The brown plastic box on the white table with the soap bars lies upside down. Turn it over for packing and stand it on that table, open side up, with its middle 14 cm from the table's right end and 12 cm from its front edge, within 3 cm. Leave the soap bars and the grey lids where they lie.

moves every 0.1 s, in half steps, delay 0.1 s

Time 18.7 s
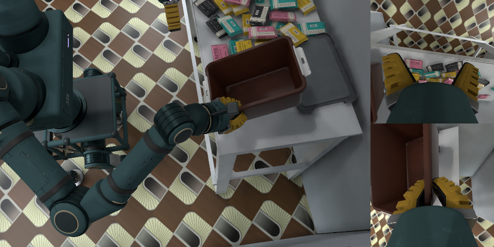C568 R516674323573558536531519407001e415683267 L475666400500600500487500599087e412570429

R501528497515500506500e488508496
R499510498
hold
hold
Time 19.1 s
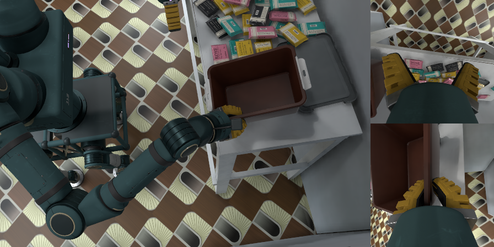C568 R517680322570557543530531410001e413684266 L475666400500600500487500599087e412570429

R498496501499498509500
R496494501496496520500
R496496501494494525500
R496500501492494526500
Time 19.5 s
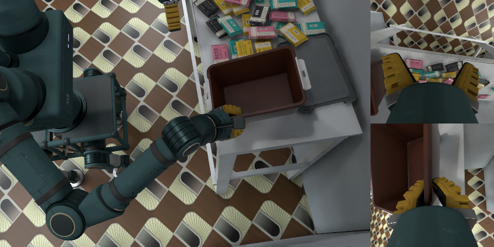C568 R516679323565563543529531410001e415681265 L476666400500600500487500599087e412570429

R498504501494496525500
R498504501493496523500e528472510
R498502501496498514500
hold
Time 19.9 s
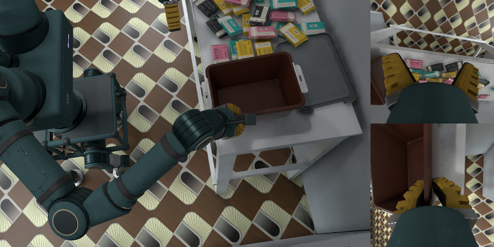C568 R516680323551576541526531409001e421673266 L475666400500600500487500599087e412570429

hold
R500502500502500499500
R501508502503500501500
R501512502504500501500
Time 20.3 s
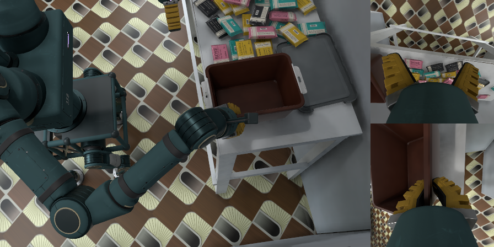C568 R516680323549577540526531409001e422672266 L475666400500600500487500599087e412570429

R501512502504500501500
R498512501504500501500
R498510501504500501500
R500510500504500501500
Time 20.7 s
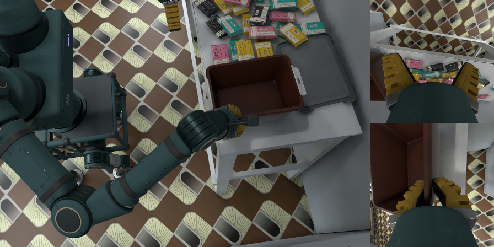C568 R516683323548577542526533409001e421674266 L475666400500600500487500599087e412570429

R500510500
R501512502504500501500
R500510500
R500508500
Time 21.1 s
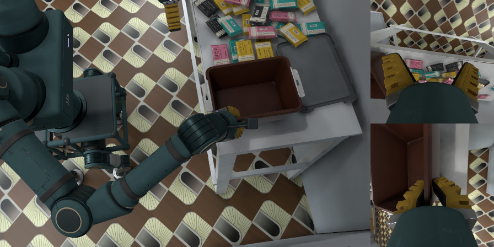C568 R516685323548576544525536410001e420676267 L475666400500600500487500599087e412570429

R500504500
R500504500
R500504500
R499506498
